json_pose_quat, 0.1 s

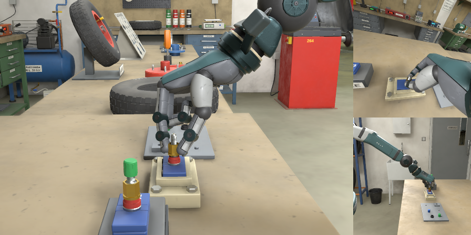R 619 -149 63, 32 29 -90, 67 -74 0, 2, tips 15 34 124, 17 57 126, 7 44 63. Camera 787 335 240, -32 -91 -26, -94 34 -1
{"arm": {"position": [0.619, -0.149, 0.063], "rotation": [0.078, -0.910, -0.351, -0.207], "gripper": 0.002, "thumb": [0.015, 0.034, 0.124], "index": [0.017, 0.057, 0.126], "middle": [0.007, 0.044, 0.063]}}

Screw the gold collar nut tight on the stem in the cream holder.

{"arm": {"position": [0.620, -0.148, 0.063], "rotation": [0.078, -0.907, -0.368, -0.190], "gripper": 0.000, "thumb": [0.015, 0.036, 0.123], "index": [0.017, 0.054, 0.125], "middle": [0.007, 0.045, 0.063]}}
